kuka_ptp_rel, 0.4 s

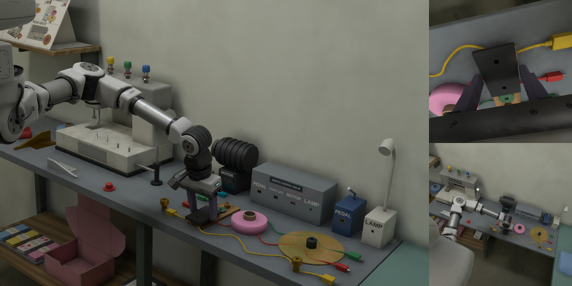R joints -27 93 107 107 104 72 92, 717 -197 34, 20 2 -98, -8 100 0, 59. Torso joints 610. Base. Camera -312 -1093 708, 72 61 -33, 66 -75 5

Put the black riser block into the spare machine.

PTP_REL {A1 -0.12, A2 0.35, A3 -0.36, A4 0.21, A5 -0.39, A6 0.23, A7 0.10}
GRIP(49.5)
